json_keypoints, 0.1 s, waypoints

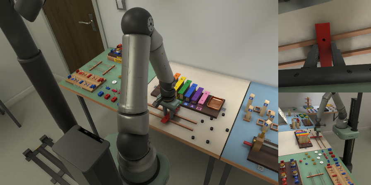R 386 50 28, -1 0 -100, 14 99 0, 27. Base. Camera -235 -284 810, 59 48 -65, 55 -83 -12
{"arm": {"points": [386.8, 50.0, 147.7, 382.7, 26.7, 27.8, 389.4, 73.2, 27.7]}, "base": [0.0, 0.0, 0.000]}

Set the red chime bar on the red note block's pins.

{"arm": {"points": [396.4, 55.8, 228.9, 393.4, 37.5, 109.0, 398.7, 74.1, 108.9]}, "base": [0.0, -0.2, 0.000]}
